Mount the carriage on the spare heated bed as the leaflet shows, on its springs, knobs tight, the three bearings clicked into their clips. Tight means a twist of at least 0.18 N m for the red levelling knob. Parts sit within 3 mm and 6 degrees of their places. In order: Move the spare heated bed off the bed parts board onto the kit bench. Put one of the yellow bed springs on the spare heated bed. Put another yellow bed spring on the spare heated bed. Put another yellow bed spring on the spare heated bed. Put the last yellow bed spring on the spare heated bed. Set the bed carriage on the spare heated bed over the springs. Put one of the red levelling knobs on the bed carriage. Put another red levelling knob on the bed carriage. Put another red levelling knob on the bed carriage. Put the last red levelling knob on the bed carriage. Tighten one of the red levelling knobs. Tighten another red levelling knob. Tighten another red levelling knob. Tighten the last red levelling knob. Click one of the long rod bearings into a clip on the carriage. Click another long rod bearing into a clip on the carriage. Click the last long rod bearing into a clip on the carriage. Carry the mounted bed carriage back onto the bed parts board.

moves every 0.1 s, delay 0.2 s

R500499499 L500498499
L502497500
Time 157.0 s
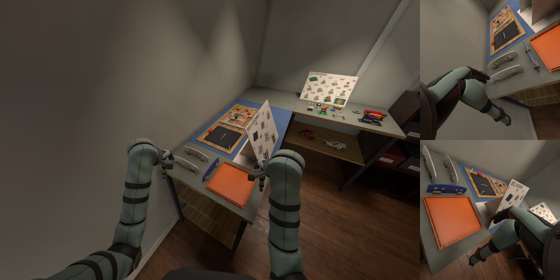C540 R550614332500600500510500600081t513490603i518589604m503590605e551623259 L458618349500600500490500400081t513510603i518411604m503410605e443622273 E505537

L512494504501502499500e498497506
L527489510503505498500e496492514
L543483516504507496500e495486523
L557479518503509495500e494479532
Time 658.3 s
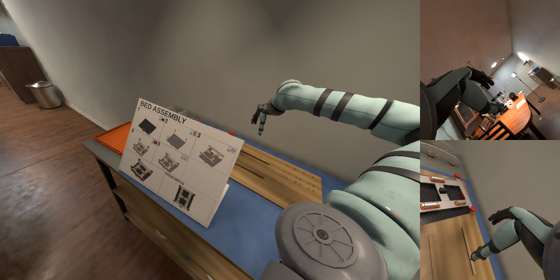C537 R565571380500600500497500600075t513496605i520583605m506583605e610522296 L353509250431557545548582469043t513489604i520433606m505433605e399524151 E458528

done
